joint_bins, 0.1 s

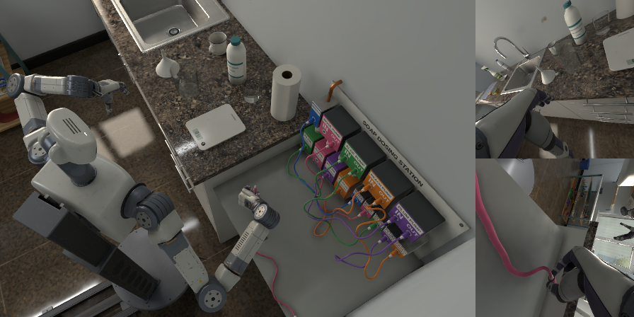R joints -32 43 42 116 100 -79 -133, 380 -420 47, 78 8 -62, -24 95 -18, 3, tips 15 33 124, 16 59 125, 7 44 67, -10 40 60, -21 39 54. L joints 93 60 -60 140 79 -102 75, 402 198 272, 0 0 -100, -100 0 0, 96, tips 15 12 123, 21 -106 124, 4 -106 125, -13 -107 122, -28 -104 102. Torso joints 633. Base. Camera -152 -688 1375, 42 26 -87, 47 -88 -4

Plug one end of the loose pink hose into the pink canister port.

130 130 126 130 114 142 147 0 128 130 128 129 126 127 128 128 127 128 128 128 128 129 127 128 128 128 128 128 128 128 255 128 128 128 128 128 128 128 128 128 128 128 128 128 128 128 129 128 128 128
